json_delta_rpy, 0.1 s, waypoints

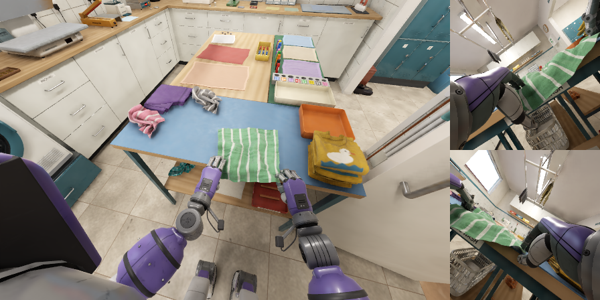R 391 -122 10, 73 23 -64, 61 20 77, 13, tips 15 30 124, 21 57 126, 4 60 125, -13 60 122. L 391 94 -21, 71 -6 -71, -70 7 -71, 80, tips 15 1 124, 22 -94 125, 4 -95 125, -13 -94 122. Base. Camera 121 16 500, 58 13 -80, 21 -98 0

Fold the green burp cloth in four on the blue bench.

{"right": {"position": {"x": 1.8, "y": 0.4, "z": 3.1}, "grip": 0.00, "thumb": {"thumb_x": 0.1, "thumb_y": 7.1, "thumb_z": 0.1}, "index": {"index_x": 0.0, "index_y": -10.1, "index_z": -0.9}, "middle": {"middle_x": 0.0, "middle_y": -7.8, "middle_z": 0.2}, "ring": {"ring_x": 0.0, "ring_y": -9.7, "ring_z": 0.1}}, "left": {"position": {"x": 15.3, "y": 4.1, "z": -0.8}, "rotation": {"roll": -0.5, "pitch": 0.4, "yaw": 0.0}, "grip": 0.83, "thumb": {"thumb_x": 0.1, "thumb_y": -0.1, "thumb_z": 0.0}, "index": {"index_x": -0.9, "index_y": 0.1, "index_z": 0.1}, "middle": {"middle_x": -0.1, "middle_y": 2.3, "middle_z": 0.4}, "ring": {"ring_x": 0.0, "ring_y": -0.2, "ring_z": 0.0}}, "base": {"forward": -0.1, "left": -0.1, "turn_left": 0.0}}
